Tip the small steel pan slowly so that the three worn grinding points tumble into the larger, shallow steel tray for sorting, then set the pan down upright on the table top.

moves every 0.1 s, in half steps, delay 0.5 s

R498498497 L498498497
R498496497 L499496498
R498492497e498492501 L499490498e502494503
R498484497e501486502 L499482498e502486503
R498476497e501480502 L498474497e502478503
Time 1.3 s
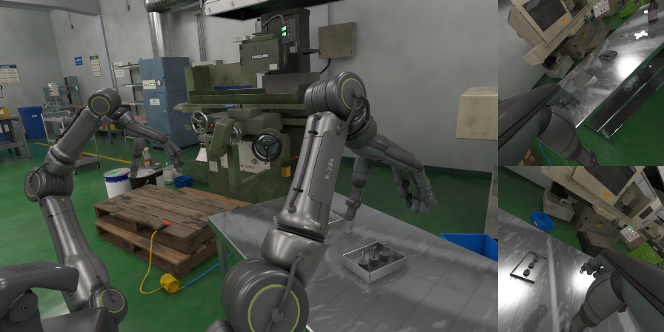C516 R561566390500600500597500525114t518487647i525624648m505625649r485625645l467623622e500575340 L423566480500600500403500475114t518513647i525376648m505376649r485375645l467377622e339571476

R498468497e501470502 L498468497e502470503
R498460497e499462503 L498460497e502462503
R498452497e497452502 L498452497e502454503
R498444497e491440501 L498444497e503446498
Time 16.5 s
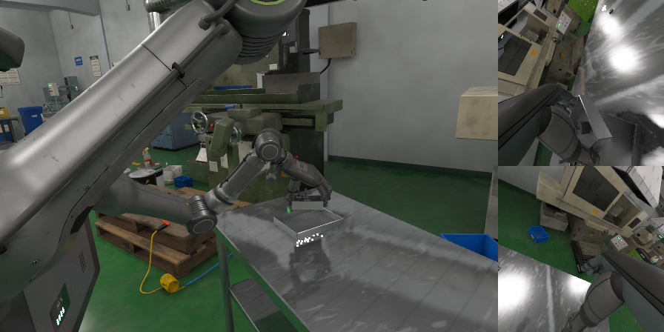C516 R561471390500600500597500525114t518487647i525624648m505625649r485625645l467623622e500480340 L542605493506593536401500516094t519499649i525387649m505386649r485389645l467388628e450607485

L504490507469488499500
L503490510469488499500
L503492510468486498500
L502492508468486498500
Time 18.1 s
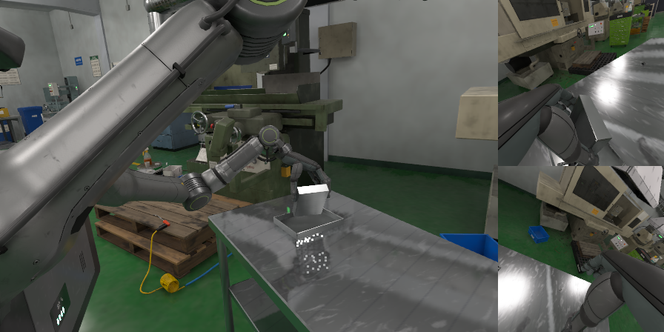C516 R561471390500600500597500525114t518487647i525624648m505625649r485625645l467623622e500480340 L545601497505592462401500487094t517499649i525387649m505386649r485389645l467388628e444592500

L496496509470492492500
L496498509470492492500
L498498508473494493500
L497500506474494495500
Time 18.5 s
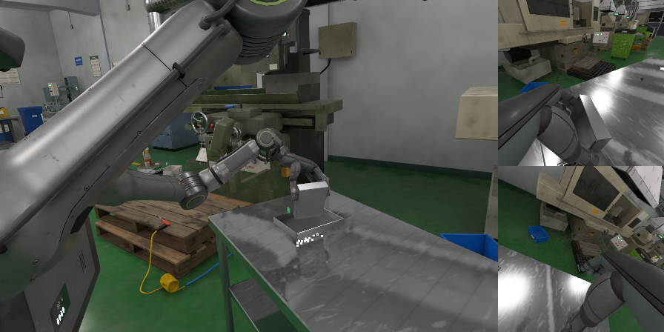C516 R561471390500600500597500525114t518487647i525624648m505625649r485625645l467623622e500480340 L546600498511583445402500481095t517499649i525386650m505386649r485389645l467388628e440592502

L496500505475496494500
L496500505477496493500
L496498505480496493500
L496498505481496495500
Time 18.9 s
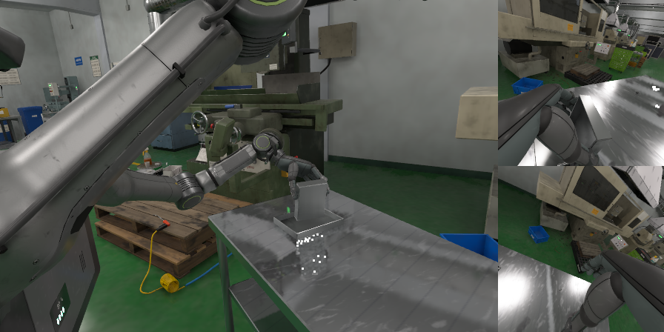C516 R561471390500600500597500525114t518487647i525624648m505625649r485625645l467623622e500481340 L545600500517569430403500476095t517499649i525387650m505386649r485389645l467388628e436593504

L496498505481496495500
L496500505481498495500
L497500502483498494500
L497500502483498494500
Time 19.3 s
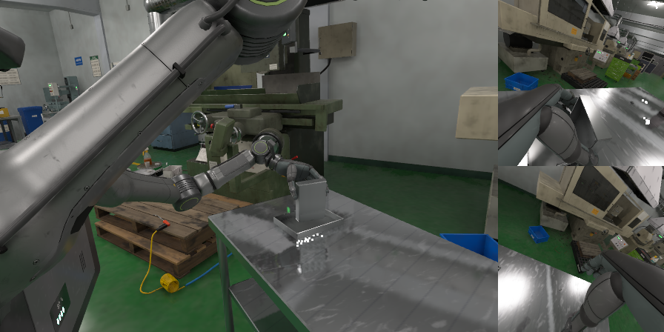C516 R561471390500600500597500525114t518487647i525624648m505625649r485625645l467623622e500481340 L545600501521558421403500474095t517499649i525387650m505386649r485389645l467388628e434594504

L497500502483498494500
L497500502483498494500
L497500502483500494500
L497500502483500494500
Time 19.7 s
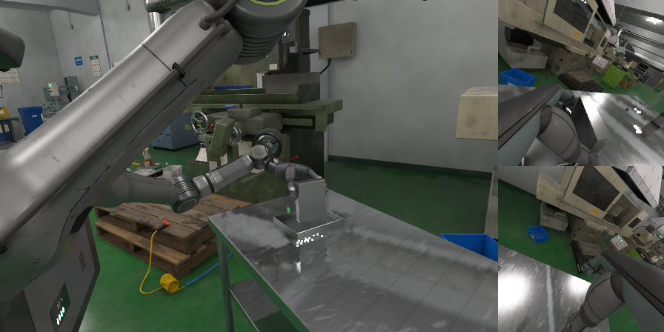C516 R561471390500600500597500525114t518487647i525624648m505625649r485625645l467623622e500481340 L545600502524548416404500472095t517499649i525387650m505386649r485389645l467388628e433596504

L497502502482500497500
L497502502484498496500
L497504502484498496500
L496502500484498496500t504467499
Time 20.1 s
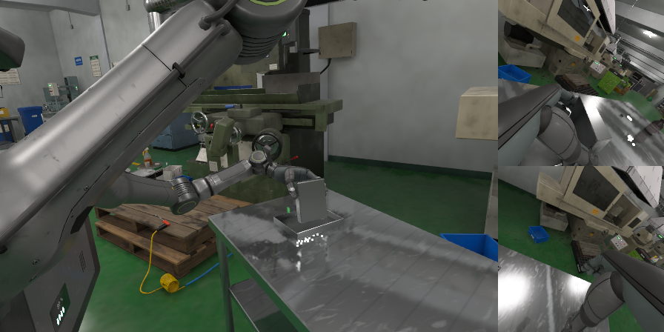C516 R561471390500600500597500525114t518487647i525624648m505625649r485625645l467623622e500481340 L545601502526538411404500472095t517499649i525387650m505386649r485389645l467388628e432597503

L496500500485500495500
L497498499
hold
hold
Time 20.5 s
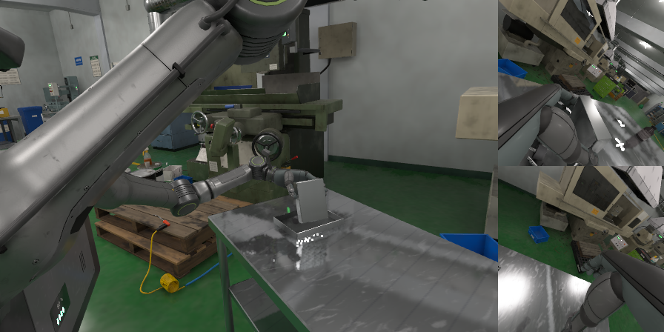C516 R561471390500600500597500525114t518487647i525624648m505625649r485625645l467623622e500481340 L545601503528528408404500471095t517499649i525387650m505386649r485389645l467388628e432599502

L498496497
hold
hold
hold
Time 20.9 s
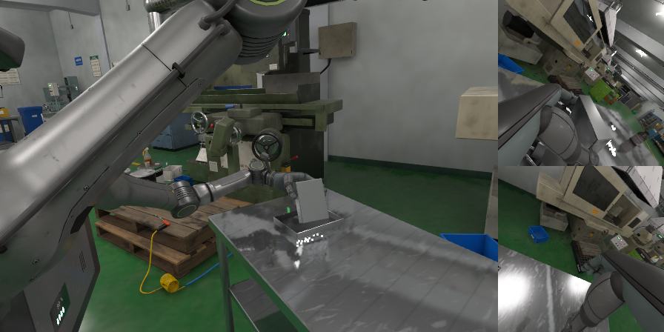C516 R561471390500600500597500525114t518487647i525624648m505625649r485625645l467623622e500481340 L545602503528521406404500471095t518499649i525387650m505386649r485389645l467388628e433599501

hold
L497494495
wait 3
L498480497503502501500
L500464496508504502500
L501448495516510504500
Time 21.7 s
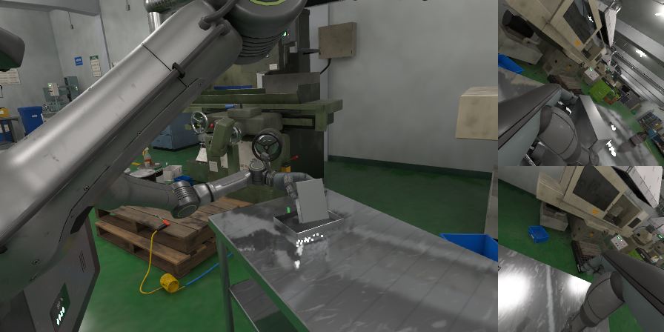C516 R561471390500600500597500525114t518487647i525624648m505625649r485625645l467623622e500481340 L545602503528521406404500471095t518499649i525387650m505386649r485389645l467388628e432600501

L504444491525514506500
L506448487532516507500
L509458481536518507500
L513470471539520507500
L517476465541522506500
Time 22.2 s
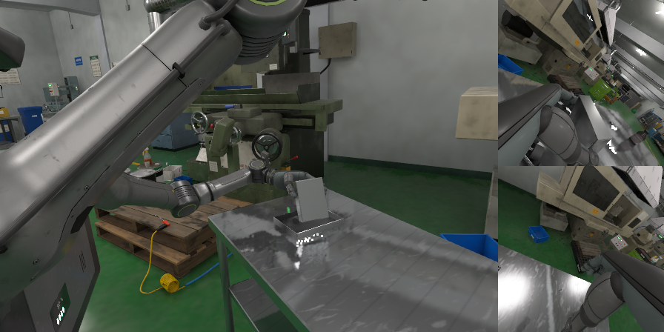C516 R561471390500600500597500525114t518487647i525624648m505625649r485625645l467623622e500481340 L545599503527524407404500473095t518499649i525387650m505386649r485389645l467388628e434597503

L519482457540522505500
L522486450541522504500
L524490442540520502500
L526492438542520501500
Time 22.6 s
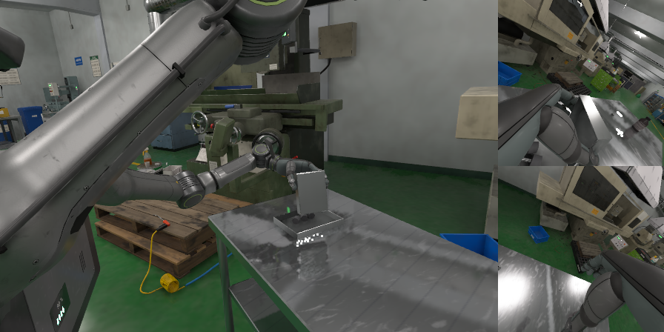C516 R561471390500600500597500525114t518487647i525624648m505625649r485625645l467623622e500481340 L546592501518540410402500481095t518499649i525387650m505386649r485389645l467388628e439590504

L528494433541520499500
L529494430540522497500
L530498425542522496500
L531500422541522495500
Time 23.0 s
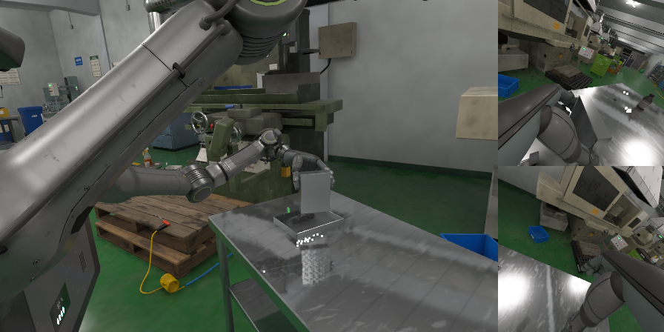C516 R561471390500600500597500525114t518487647i525624648m505625649r485625645l467623622e500481340 L548591495505560420400500494095t518499649i525387650m505386649r485389645l467388628e448585501

L530504417541520495500
L530506417540520493500
L530508417541522490500
L530512417541522490500
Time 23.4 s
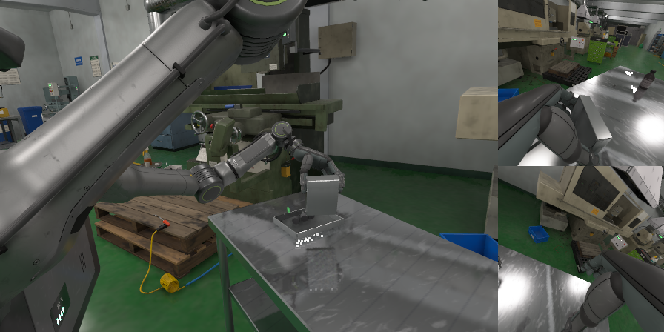C516 R561471390500600500597500525114t518487647i525624648m505625649r485625645l467623622e500480340 L553591485496578438400500506095t518499649i525387650m505387649r485389645l467388628e456584495

L529514418540522488500
L526516418540520488500
L524518421539520487500
L523522424539522487500
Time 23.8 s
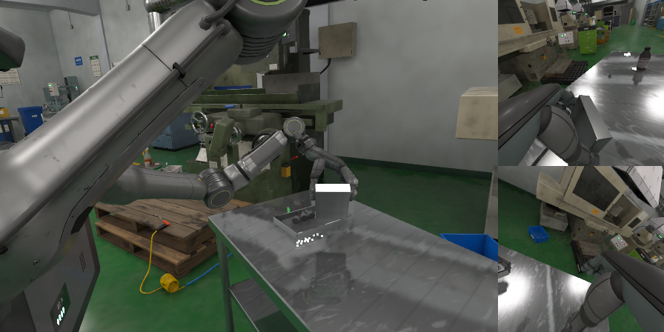C516 R561471390500600500597500525114t518487647i525624648m505625649r485625645l467623622e500480340 L558593473492591460402500519095t519499649i525387650m505387649r485389645l467388628e466586486

L520526428538522485500
L520528431537522483500
L515528435537522481500t501468499
L514530441537522481500
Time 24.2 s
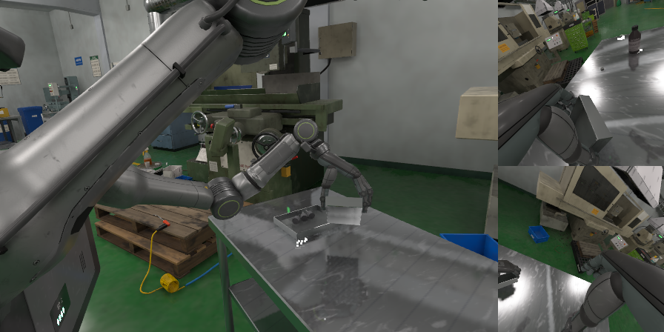C516 R561471390500600500597500525114t518487647i525624648m505625649r485625645l467623622e500480340 L564597458496599486405500533095t519499649i525387650m505387649r485389645l467388628e475592470

L511532447536520479500
L508534451535520480500
L506538455535520477500
L505542460535522477500
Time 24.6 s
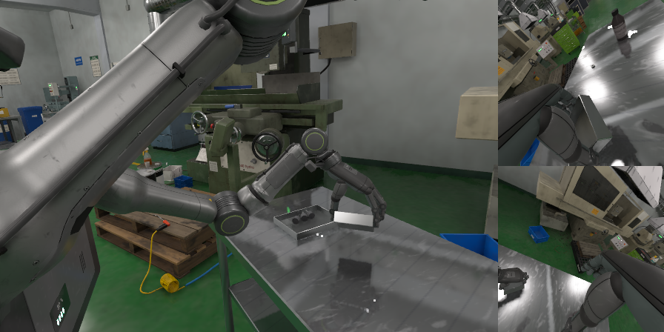C516 R561471390500600500597500525114t518487647i525624648m505625649r485625645l467623622e500480341 L569603447505599509411500545095t519499649i525387650m505387649r485389645l467388628e478600456

L503552466531520477500
L502558471527518479500
L501562481517512485500t500468499
L500560488509506492500
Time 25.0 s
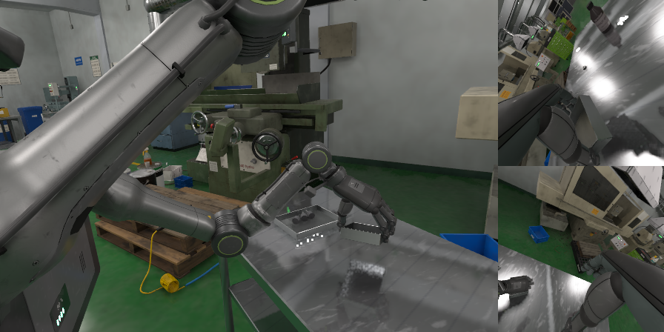C516 R561471390500600500597500525114t518487647i525624648m505625649r485625645l467623622e500480341 L571608440517595526416500554095t519499649i525387650m505387650r485389645l467388628e477607447

L500548496
L498536497t499476500i499516501m500507500
L499520498t500492501i500505501m500502500
L498508497t501500500i500499500m500499500
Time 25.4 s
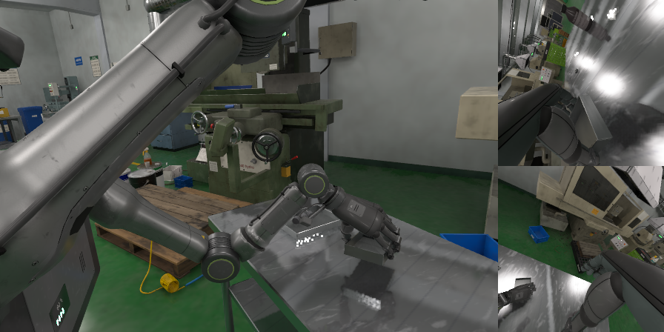C516 R561471390500600500597500525114t518487647i525624648m505625649r485625645l467623622e499480341 L573618434535584541424500565095t519499649i525387650m505387650r485389645l467388628e469621433

L500500496t501500500r500499500l500499500
Lt501500500i500499500m500499500r500498500
L499500498i500499500m500499500l500499499
Lt501500501i500499500m500498500r500498500l500498499
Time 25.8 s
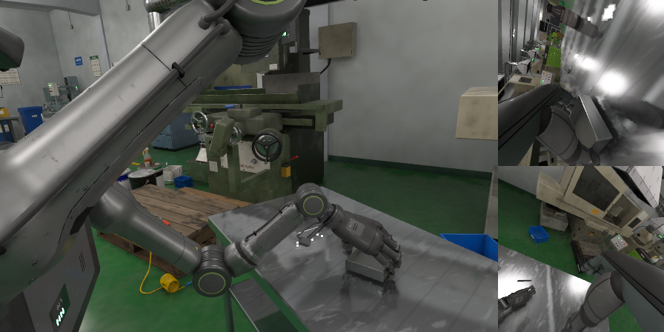C516 R561471390500600500597500525114t518487647i525624648m505625649r485625645l467623622e500480341 L573626434537582543425500566095t518500649i525387650m505387650r485389645l467388628e465625431

hold
hold
Li500500501r500499500
L499490498t500502500i500498501m500496500r500495500l499494497
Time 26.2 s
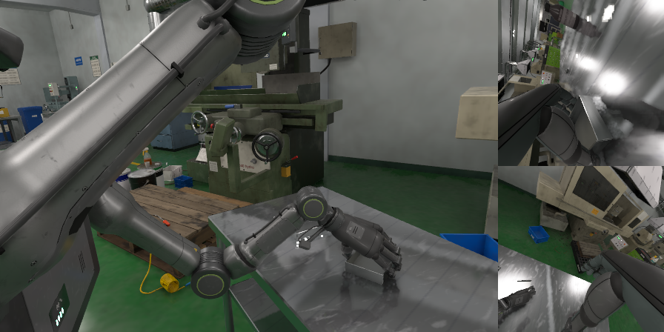C516 R561471390500600500597500525114t518487647i525624648m505625649r485625645l467623622e500480341 L574627433538582543425500566099t519502648i525385649m505386650r485389645l468387628e465625430

L498478497t500508498i500498501m500492500r500491500l499493497
L496458493t500509497i500495498r500491500l499493497
L492440491t500508498i500495498r500493500l499493496
L486422485t499503499i500495498l499494497
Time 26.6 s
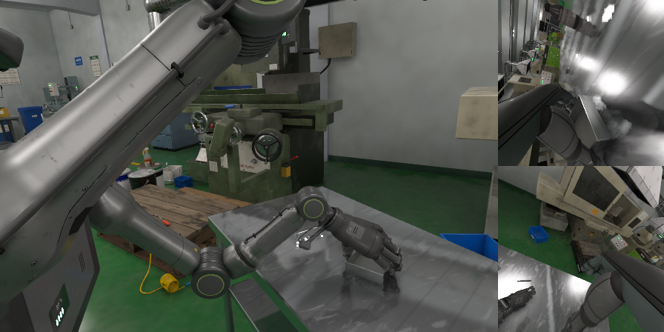C516 R561471390500600500597500525114t518487647i525624648m505625649r485625645l467623622e500480341 L574627433538582543425500566103t519504649i525382649m505384650r485387645l468388628e465625431

L480410477
L475408469i500496499
L470420464
L471436466m500499500
